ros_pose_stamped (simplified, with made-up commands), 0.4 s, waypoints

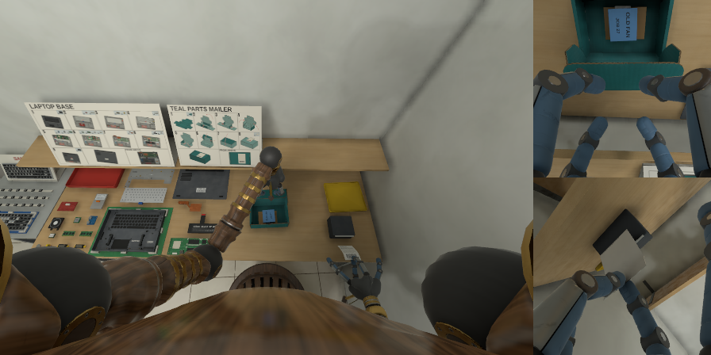R 233 -421 130, 88 0 -47, 47 -1 88, 0, tips 0 -8 178, 120 0 176, 0 8 178, -118 0 176. L 553 -14 282, 9 1 -100, -73 68 -6, 65, tips 0 42 179, 42 0 179, 0 -42 179, -43 0 179. Base. Head 0 60. Camera 96 -2 1169, 50 0 -87, 0 -100 0
right_pose: {position: {x: 0.2329, y: -0.4210, z: 0.1296}, orientation: {x: 0.609, y: 0.603, z: 0.365, w: 0.365}}
right_gripper: {position: 0.0000}
right_thumb: {thumb_x: 0.0000, thumb_y: -0.0076, thumb_z: 0.1784}
right_index: {index_x: 0.1197, index_y: 0.0000, index_z: 0.1756}
right_middle: {middle_x: 0.0000, middle_y: 0.0078, middle_z: 0.1783}
right_ring: {ring_x: -0.1179, ring_y: -0.0001, ring_z: 0.1758}
left_pose: {position: {x: 0.5532, y: -0.0137, z: 0.2823}, orientation: {x: -0.402, y: 0.914, z: -0.013, w: 0.041}}
left_gripper: {position: 0.0650}
left_thumb: {thumb_x: 0.0000, thumb_y: 0.0422, thumb_z: 0.1786}
left_index: {index_x: 0.0420, index_y: 0.0001, index_z: 0.1786}
left_middle: {middle_x: 0.0000, middle_y: -0.0424, middle_z: 0.1786}
left_ring: {ring_x: -0.0428, ring_y: 0.0000, ring_z: 0.1789}
base: {forward: 0.0000, left: 0.0000, turn_left: 0.000}
head: {pan: 0.001, tilt: 1.050}

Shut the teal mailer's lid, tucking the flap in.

right_pose: {position: {x: 0.2353, y: -0.4174, z: 0.1311}, orientation: {x: 0.607, y: 0.603, z: 0.367, w: 0.365}}
right_thumb: {thumb_x: 0.0000, thumb_y: -0.0012, thumb_z: 0.1749}
right_index: {index_x: 0.1164, index_y: 0.0000, index_z: 0.1771}
right_middle: {middle_x: -0.0001, middle_y: -0.0029, middle_z: 0.1722}
right_ring: {ring_x: -0.1157, ring_y: 0.0000, ring_z: 0.1765}
left_pose: {position: {x: 0.5544, y: -0.0143, z: 0.2736}, orientation: {x: -0.403, y: 0.915, z: -0.011, w: 0.032}}
left_gripper: {position: 0.0656}
left_thumb: {thumb_x: 0.0000, thumb_y: 0.0429, thumb_z: 0.1790}
left_index: {index_x: 0.0418, index_y: 0.0000, index_z: 0.1786}
left_middle: {middle_x: -0.0001, middle_y: -0.0424, middle_z: 0.1785}
left_ring: {ring_x: -0.0435, ring_y: 0.0013, ring_z: 0.1788}
base: {forward: -0.0002, left: 0.0004, turn_left: 0.000}
head: {pan: -0.001, tilt: 1.049}
